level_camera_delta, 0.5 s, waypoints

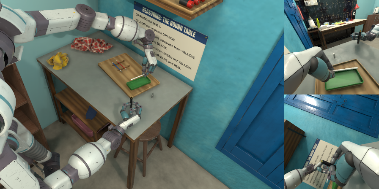R 20 1005 897, -6 -25 97, 100 -2 6, 0, tips 24 42 134, 27 68 136, 8 56 79. L 103 1026 1182, -27 93 -26, -67 1 74, 0, tips 21 -49 153, 25 -66 155, 8 -56 79. Base. Camera 1110, 6 72 69, 100 -8 0

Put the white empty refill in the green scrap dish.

R500500500t501510496i502489492m500500500 L498522502501500500500t503490497i501508497m500500500 B500500500
